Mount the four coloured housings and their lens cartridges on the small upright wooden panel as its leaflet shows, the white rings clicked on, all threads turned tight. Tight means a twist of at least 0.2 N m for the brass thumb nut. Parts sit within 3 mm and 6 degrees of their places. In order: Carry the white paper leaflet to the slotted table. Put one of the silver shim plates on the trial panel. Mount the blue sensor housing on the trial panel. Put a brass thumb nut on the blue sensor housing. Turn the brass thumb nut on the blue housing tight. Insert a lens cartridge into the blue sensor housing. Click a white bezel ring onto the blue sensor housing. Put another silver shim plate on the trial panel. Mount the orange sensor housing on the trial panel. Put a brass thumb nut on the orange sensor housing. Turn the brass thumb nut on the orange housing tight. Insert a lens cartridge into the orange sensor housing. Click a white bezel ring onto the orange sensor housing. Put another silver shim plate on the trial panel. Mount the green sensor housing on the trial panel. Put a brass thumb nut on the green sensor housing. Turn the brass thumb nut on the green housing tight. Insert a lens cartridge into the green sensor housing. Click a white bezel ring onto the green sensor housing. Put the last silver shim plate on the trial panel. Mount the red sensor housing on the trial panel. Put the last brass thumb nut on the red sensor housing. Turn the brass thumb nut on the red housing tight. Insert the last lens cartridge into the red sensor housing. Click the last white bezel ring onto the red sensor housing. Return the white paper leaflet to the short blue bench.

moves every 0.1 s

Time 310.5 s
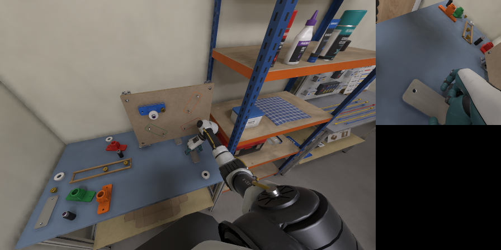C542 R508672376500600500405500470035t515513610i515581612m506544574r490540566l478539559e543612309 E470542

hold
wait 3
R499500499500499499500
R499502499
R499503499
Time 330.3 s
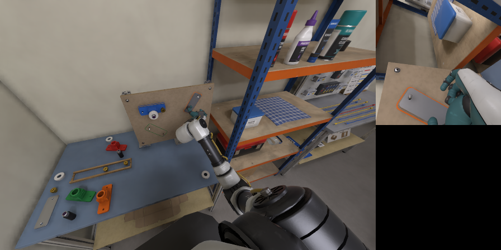C542 R509596400478487597583550525036t515512612i515582613m506543575r490541565l478540558e546622293 E470542

Rt503488511i503516512m498511532l501500501
Rt498481511i505519510m499540547r500499501
Rt499482505i507512504m501559536
Rt500490501i505504501m502544517l500499501
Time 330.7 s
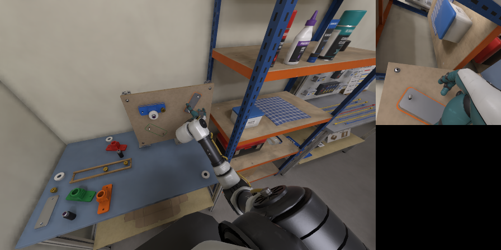C542 R509595400478487597583550525090t515491624i522602625m505590625r490540566l479540559e545622293 E470542

Rt500495499i503503499m501525501
Rm500510499
hold
R501498494500500498500t500511501i500490500m500487500
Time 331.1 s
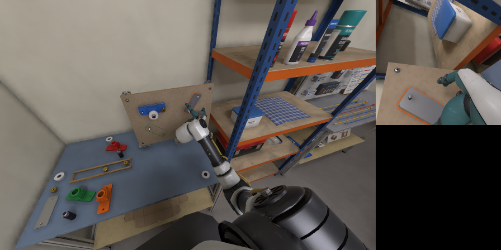C542 R509595400478487597583550525096t515489623i523601626m506605625r490540566l478539560e545622293 E470542

R504498485499499495500t500511501m500487500
R505499480497498490500t500514500i500491499m500487500
R504499482496497486500t500511500i501492499
R501500487495496483500t500506500i501496500m500495500
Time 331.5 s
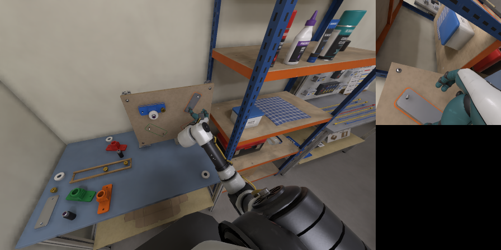C542 R510596394474494596588539526068t515506624i524588625m506589625r490540566l478539560e550623290 E470542

R498502489494495482500t500503500i500499500m500499500
R494504490492495482500t500508500i500498500m500497500r500500499l500500499
R491505491491495483500t500502500r500501500l501500500
R487507491490494484500t500506500i500496500m500496500r500500499l500500499
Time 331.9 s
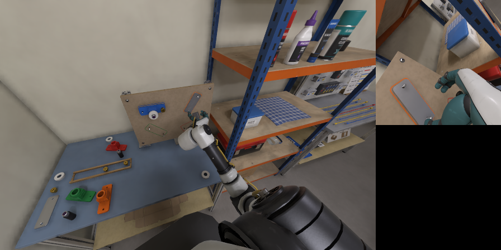C542 R508599390468512594594520529060t515510624i524586625m506586625r490540566l479539559e552623288 E470542

R484509492490494485500t500497500i500499500m500499500r500500501l501500500
R481511493489494486500
R479513494488493486500i500501500l500500501
R477514495487492487500
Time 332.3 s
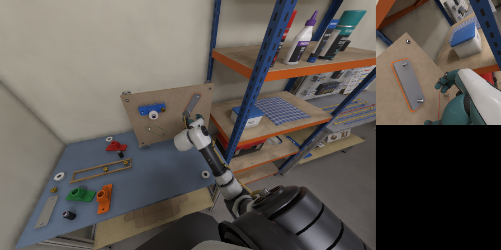C542 R501605387464533587593507536062t515508624i524585625m506585625r490540566l479539560e546625286 E470542

R476516496487492487500
R475516497487492488500
R474517497487492488500
R474516498487491488500
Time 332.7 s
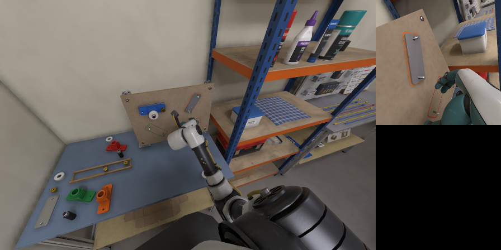C542 R491612386462553576589499545062t515508624i524585625m506585625r490540567l479539560e537626286 E470542

R475517498487490488500
R476516499488490488500
R476517499488490488500
R476516500488490488500
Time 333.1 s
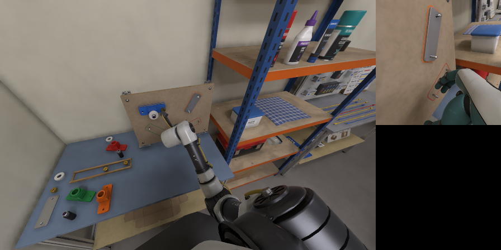C542 R482620385463571560582494557062t515508624i524585625m506585625r490540567l479539560e528626287 E470542

R478516500489489488500
R483512500491491491500
R491506499
hold
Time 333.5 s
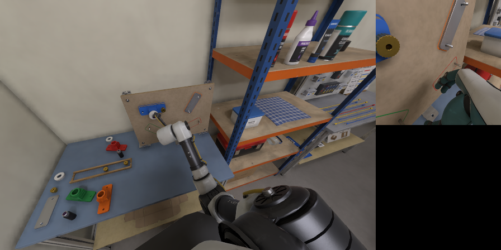C542 R477625385466580549575492566062t515508624i524585625m506585625r490540567l479539560e523624289 E470542

R500498498500500500500
hold
hold
B498501507
B494503519
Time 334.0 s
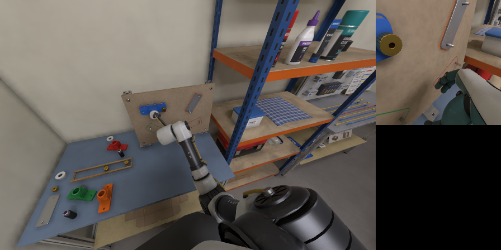C542 R477625385466580549575492566062t515508624i524585625m506585625r490540567l479539560e523624288 E470542

B490505532
B486507544
B482509555
B480511565
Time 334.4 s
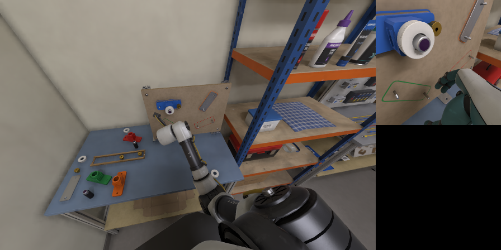C542 R477625385466580549575492566062t515508624i524585625m506586625r490540567l479539560e522624288 E470542

B477511572
B476511575
B475512577
B476512577
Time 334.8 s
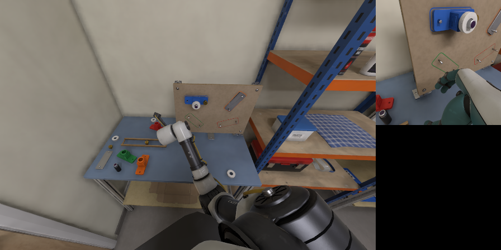C542 R477625385466580549575492566062t515508624i524585625m506586625r490540567l479539560e524624289 E470542

B477511574
B479510566
B481509559
B485507549
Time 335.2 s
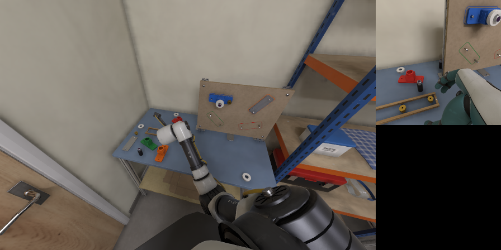C542 R477625386466580549575492566062t515508624i524585625m506585625r490540567l479539560e524624290 E470542

B489506537
B493504523
hold
hold
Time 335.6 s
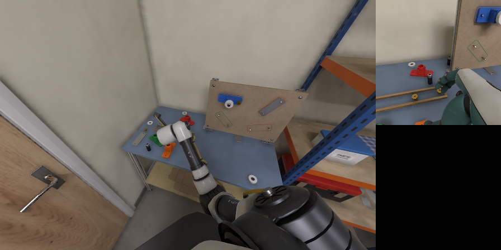C542 R477625386466580549575492566062t515508624i524585625m506585625r490540567l479539560e523624290 E470542

hold
R492504500496496496500 B500500500
R485510499493492491500
R482513499491490489500
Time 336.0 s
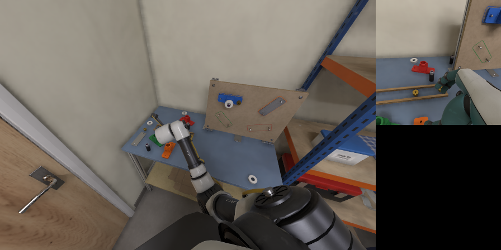C542 R474628385469585542570491571062t515508624i524585625m506586625r490540567l479539560e520623290 E470542

R483514499490489489500
R485513500490489489500
R486513500490489488500
R488512500490489489500
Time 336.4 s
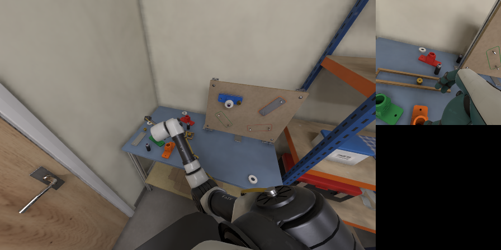C542 R469634385478594526557491581062t515508624i524585625m506586625r490540567l479539560e515621293 E470542

R489512499491489489500
R490512499491489489500
R491511499491489489500
R493511500490489489500
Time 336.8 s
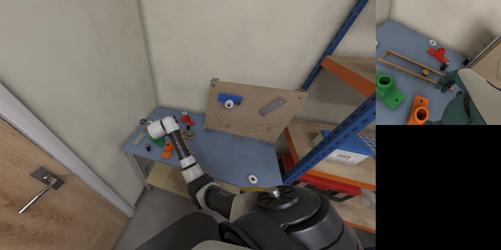C542 R466640385489599511544495590062t515508624i524585625m506586625r490540567l479539560e511617296 E470542

R494511500491489490500
R496516499492491491500
R498518499495493494500
R499513499497496497500
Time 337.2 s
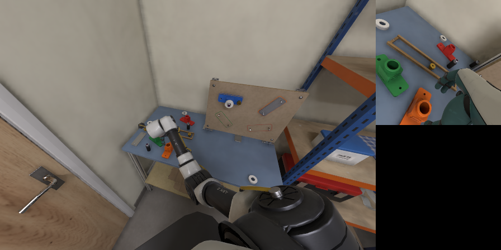C542 R465647384500600500533500595062t515508624i524585625m506586625r490540567l479539560e509615299 E470542

R500504499
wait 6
R500498498
hold
hold
hold
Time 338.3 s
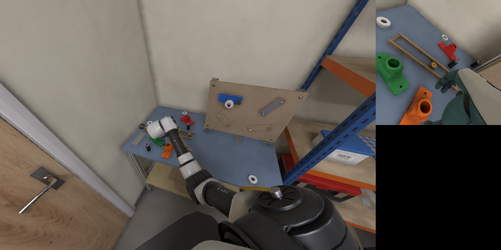C542 R465647384500600500532500595062t515508624i524585625m506586625r490540567l479539560e509615300 E470542

R500516500500500499500
R500533501
R500542500
R500535499501500500500
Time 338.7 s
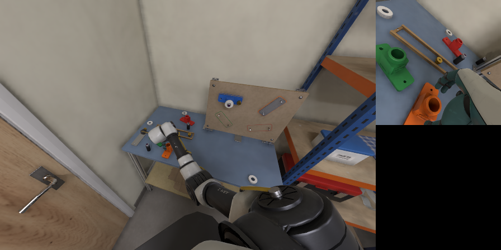C542 R465659385501600499532500595062t515508624i524585625m506586625r490540567l479539560e510615299 E470542

R500525498
R500515498
R500506499
hold
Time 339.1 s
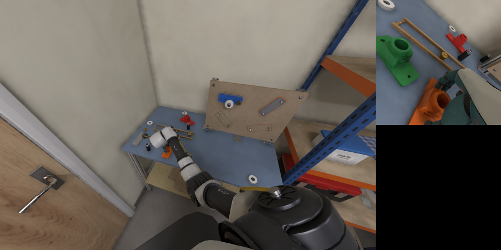C542 R465666385501600500532500595062t515508624i524585625m506586625r490540567l479539560e510616298 E470542

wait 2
Rt500505500i500495500m500495500
hold
Rt500505500i500495500m500495500
Rt500504500i500495500m500495500
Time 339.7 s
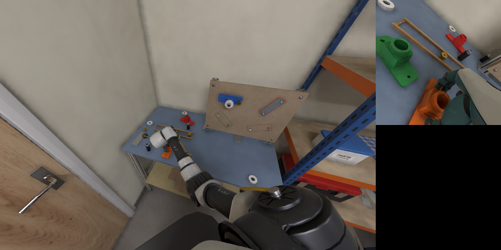C542 R465666385501600500532500595053t515512624i524581625m506581625r490540567l479539560e510616298 E470542

Rt500504500i500495500m500495500
Rt499504500i500495500m500495500
Rt499504500i500495500m500495500
Rt500499500i500499500m501500500
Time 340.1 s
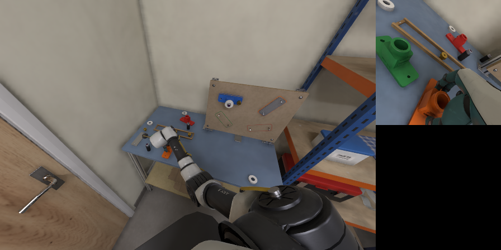C542 R465666385501600500532500595045t515515624i524575625m506575625r490540567l479539560e510616298 E470542

Rt501513498i499495499m500495499r500500498l500500498
Rt502526495i499489498m500490497r500500497l501500497
Rt503535490i498484496m499485495r500500497
Rt503532491m499485495r500500497l501501497
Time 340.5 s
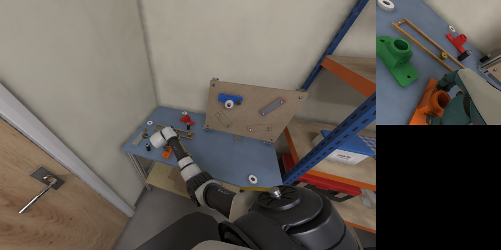C542 R465665385501600500532500595040t515519624i524575625m506575625r490540564l479539557e510616298 E470542

Rt503533490i498481496m499482495r500500497
Rr500500497l500500498
Rm500483495r500500497l500500498
hold
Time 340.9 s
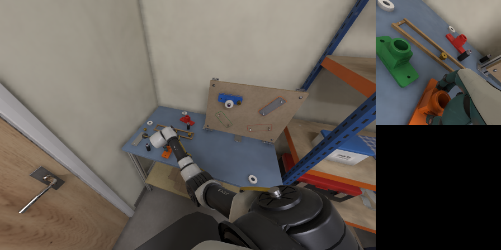C542 R465665385501600500532499595040t515519624i523574625m506574625r490540560l479540554e510616298 E470542

Rr500501497l500501498
R499497498
R499486498
R500474500r499501498l500501498
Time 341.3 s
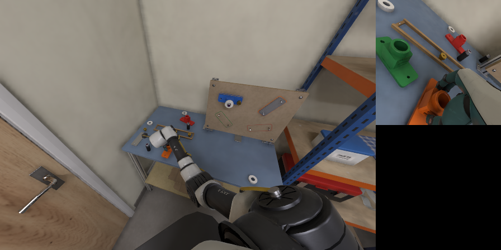C542 R465664385501600500532500595040t516519624i523574625m506574625r490541558l479540553e510616298 E470542

R502470505505501501500
R504475510510503502500
R506482514514504503500t502533490r500502499
R507483517516505504500
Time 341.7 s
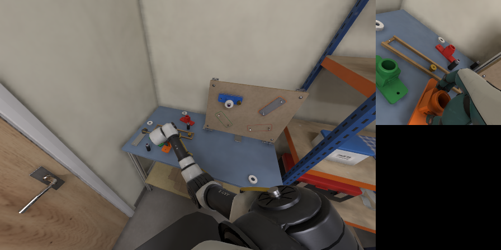C542 R467654390498599514536488593040t515519624i523574625m506574625r490542556l478541551e511617297 E470542

R509484518517505504500
R509484516517504504500
R506488510512502502500
R502494503
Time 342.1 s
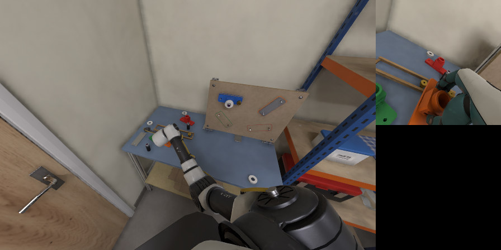C542 R469650396495595532540473587040t515519624i523574625m506574625r490543556l478541551e513619295 E470542

hold
hold
hold
B500500497
B500500488
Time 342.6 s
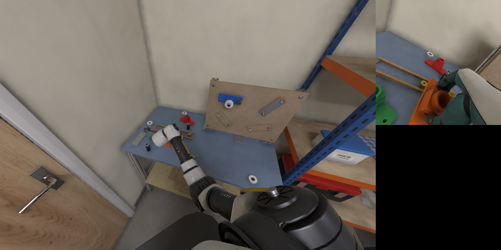C542 R469650396495595532540473587040t515519624i523574625m506574625r490543556l478541551e513619295 E470542

B500500475
B500500462
B500500450
B500501439
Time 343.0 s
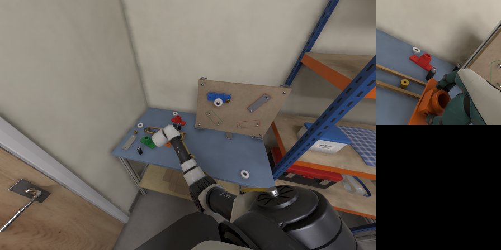C542 R469650396495595532540473587040t515519624i523574625m506574625r490543556l478541551e513619295 E470542

B501501432
B501500426
B500500423
B500500422
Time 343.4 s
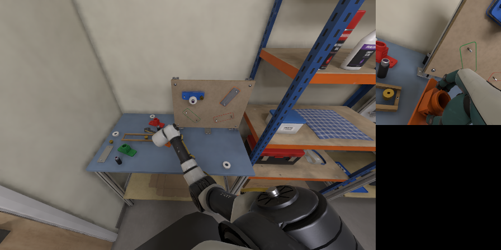C542 R469650396495595532540473587040t515519624i523574625m506574625r490543556l478541551e513619295 E470542

B500501424
B501501429
B501500436
B500500446
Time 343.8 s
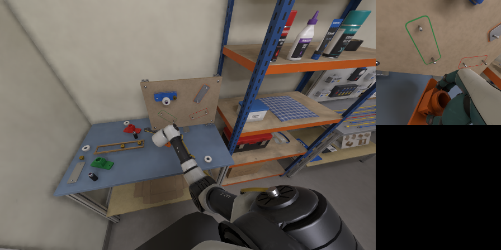C542 R469650396495595532540473587040t515519624i523574625m506574625r490543556l478541551e513619295 E470542

B500500457
B500500470
B500500484
hold
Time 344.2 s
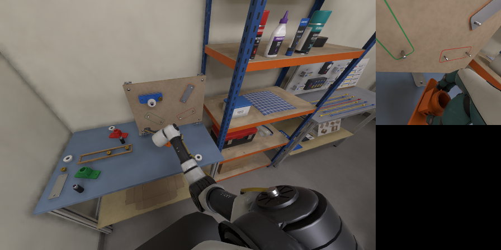C542 R469650396495595532540473587040t515519624i523574625m506574625r490543556l478541551e513619295 E470542

hold
hold
hold
hold
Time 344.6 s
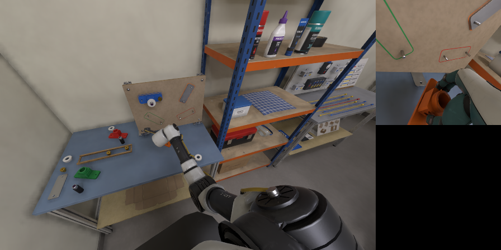C542 R469650396495595532540473587040t515519624i523574625m506574625r490543556l478541551e513619295 E470542

R505490505508501502500
R510482511515502503500
R514476514520503504500
R515475513520502504500
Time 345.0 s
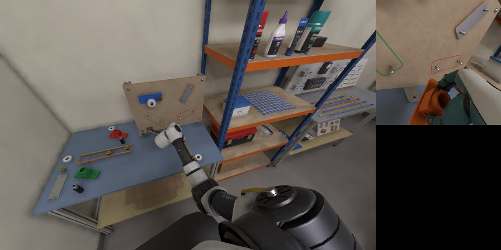C542 R473643401492587549544458580040t515519624i523574625m506574625r490543556l478541551e516620293 E470542

R515474512521501504500
R516472511521500504500
R517470509521500503500
R519469507521499503500
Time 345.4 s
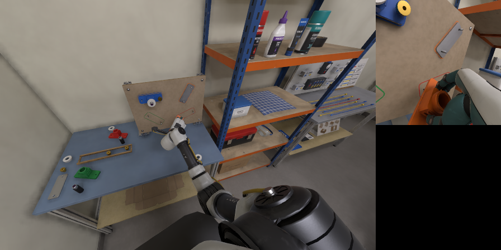C542 R479632407489569571546440566040t515519624i523574625m506574625r490543556l478541551e521623290 E470542

R519469505521498502500
R521468504521497502500t504533490i499482496
R522466502520497501500
R525465501520496500500
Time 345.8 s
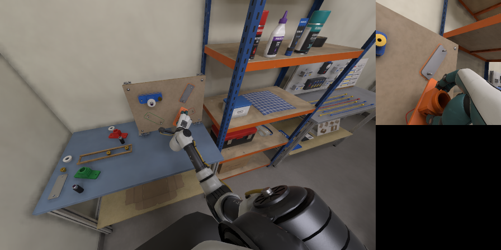C542 R488619409484548587546426549040t515519624i524574625m506574625r490543556l478541551e529625288 E470542

R527465500521496499500
R529466500521495498500
R531465499520495498500
R532465498519494499500
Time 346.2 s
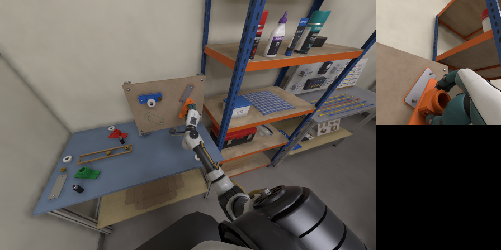C542 R499606410479523595541414530040t515519624i524574625m506574625r490543556l478541551e540625288 E470542

R529468497519495502500
R522473499517495505500
R508482507513496507500
R497490515508497507500
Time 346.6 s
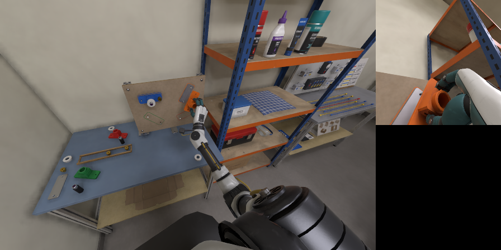C542 R506596412471502596545412515040t515519624i524574625m506574625r490543556l478541551e545624289 E470542

R492496513503498505500
hold
hold
hold
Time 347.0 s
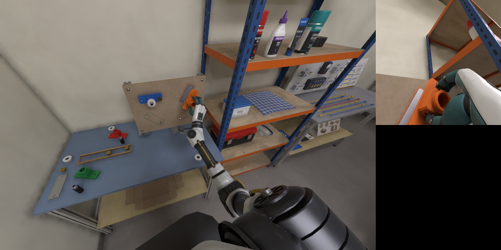C542 R504596414470500595547413515040t515519624i524574625m506574625r490543556l478541551e541623292 E470542

hold
hold
hold
R496498510501502500500
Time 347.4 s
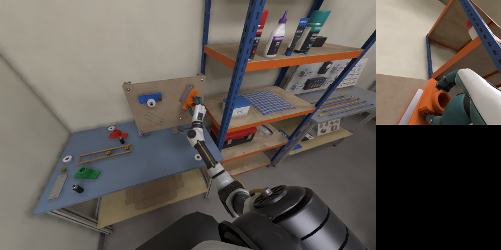C542 R504596415470500595547413515040t515519624i524574625m506574625r490543556l478541551e541623292 E470542

R493499520501503501500
R490498527501503501500
R490499526501503501500
R493498516
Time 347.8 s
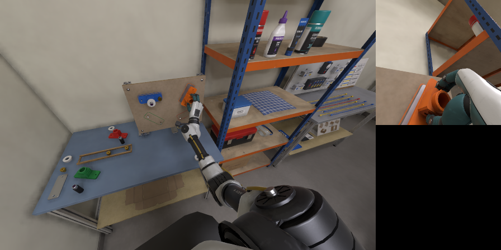C542 R501596425474498597549414512040t515519624i524574625m506574625r490543556l478541551e531619299 E470542

R497498505
hold
hold
hold
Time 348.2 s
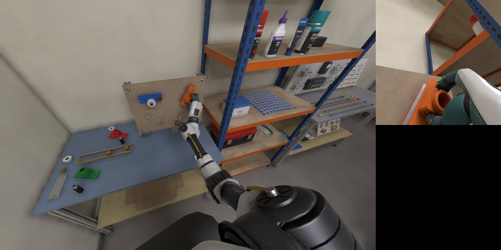C542 R501596425474498597549414511040t515519624i524574625m506574625r490543556l478541551e529618301 E470542

R499498499
hold
hold
hold
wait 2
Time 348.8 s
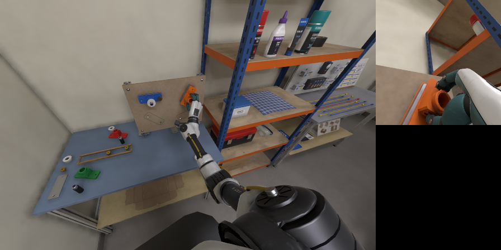C542 R501596425474498597549414512040t515519624i524574625m506574625r490543556l478541551e529618301 E470542

R501497498
hold
hold
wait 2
R499498498500500499500
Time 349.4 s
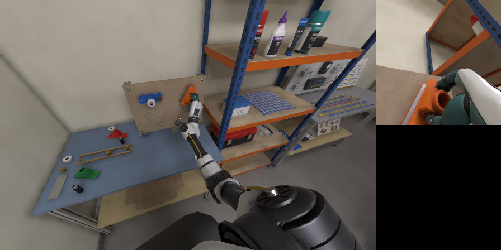C542 R501596425474498597549414512040t515519624i524574625m506574625r490543556l478541551e529618301 E470542

R498498498
R498498499
R498498500
R499497501
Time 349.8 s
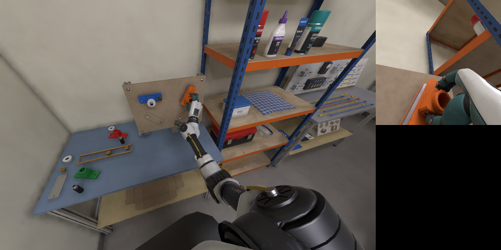C542 R501596426474499597548413512040t515519624i524574625m506574625r490543556l478541551e529618301 E470542

R499498501
R499498501t505533490
R499498501
R498497501
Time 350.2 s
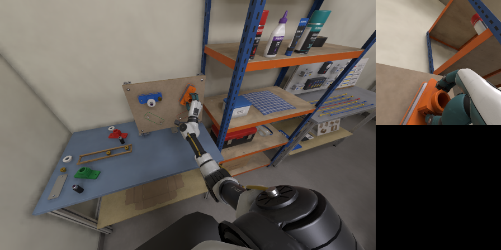C542 R501596427474499597548413512040t517519624i524574625m506573625r490543556l478541551e528618302 E470542

R498497501
R498497501
R499498502
R499498503
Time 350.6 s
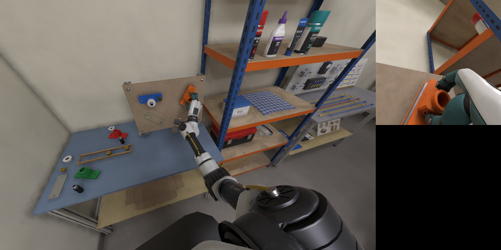C542 R500596428474499597548413512040t517519624i524574626m506574625r490543556l478541551e527617303 E470542

R498498504t502533490i498481495
R497498506
R499499500500500500500
hold
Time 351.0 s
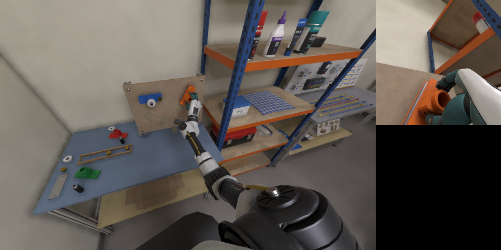C542 R500596428473500596548413513040t517519624i524574625m506574625r490543556l478541551e527617304 E470542

R500499500
hold
hold
hold
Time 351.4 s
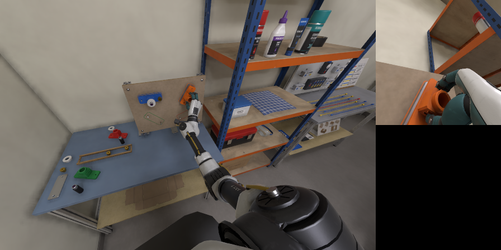C542 R500596428474499597548413512040t516519624i524574625m506574625r490543556l478541551e527617303 E470542

hold
R499497500
R498497502501500500500t502533490
R498497504
R498497504
